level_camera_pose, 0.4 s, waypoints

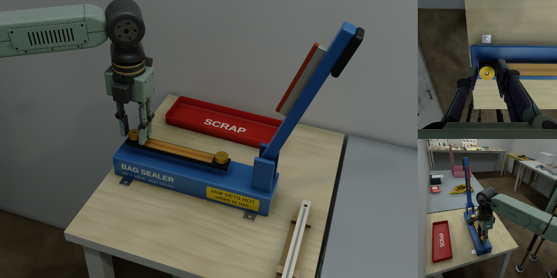R -139 628 795, 1 100 0, 95 -1 -33, 35. Base. Camera 736, 2 63 77, 100 -3 0
R465657449501600500595499467035 B500500500

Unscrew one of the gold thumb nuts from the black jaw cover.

R465657449500600500532500405035
